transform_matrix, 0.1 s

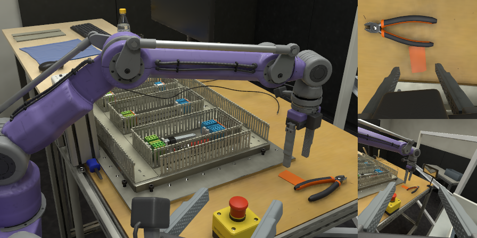R 486 -63 297, 23 97 -7, 96 -22 17, 80. L 579 463 57, 0 0 -100, -59 -81 0, 66. Camera 520 -428 593, -24 86 -45, 96 27 0
right matrix: -0.151 0.961 0.233 0.486 0.107 -0.219 0.970 -0.063 0.983 0.171 -0.070 0.297; gripper: 0.080
left matrix: 0.809 -0.587 0.000 0.579 -0.587 -0.809 -0.002 0.463 0.001 0.002 -1.000 0.057; gripper: 0.066

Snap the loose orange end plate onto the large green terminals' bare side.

left matrix: 0.815 -0.580 0.000 0.578 -0.580 -0.815 -0.002 0.463 0.001 0.002 -1.000 0.023; gripper: 0.047
